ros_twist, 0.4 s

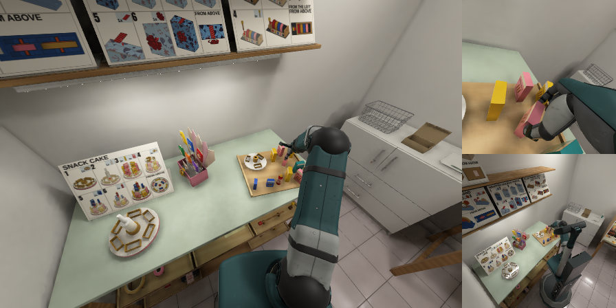R 698 -227 90, 10 14 -98, 82 -57 0, 32, tips 15 14 124, 15 79 126, 6 43 72. Base. Head -3 45. Camera 21 169 786, 71 -4 -70, -5 -100 0

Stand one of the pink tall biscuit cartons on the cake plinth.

twist: {linear: {x: -0.001, y: 0.001, z: 0.000}, angular: {x: -0.15, y: 0.10, z: 0.24}}
gripper: {position: 0.030}
thumb: {thumb_x: 0.000, thumb_y: 0.000, thumb_z: 0.000}
index: {index_x: 0.000, index_y: 0.000, index_z: 0.000}
middle: {middle_x: 0.000, middle_y: 0.000, middle_z: 0.000}
cmd_vel: {linear: {x: 0.000, y: 0.000}, angular: {z: 0.000}}
head: {pan: 0.00, tilt: 0.00}
